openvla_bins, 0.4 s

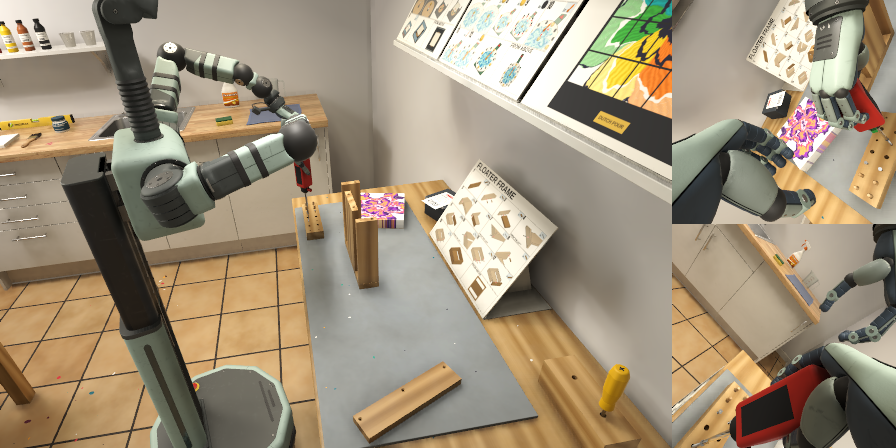R -125 -177 1404, 3 77 64, -15 -63 76, 25, tips -17 18 97, 18 51 103, 6 61 105, -12 61 102. L -145 -295 1459, 6 85 53, -98 -6 21, 36, tips 13 -15 104, 17 -63 106, 4 -63 105, -11 -63 102. Base. Camera 816, -7 -85 -53

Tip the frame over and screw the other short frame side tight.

127 119 122 128 128 128 32 128 128 128 128 128 128 128 128 128 128 128 128 128 128 128 128 128 128 114 128 128 128 128 128 128 128 128 128 128 128 128 128 128 128
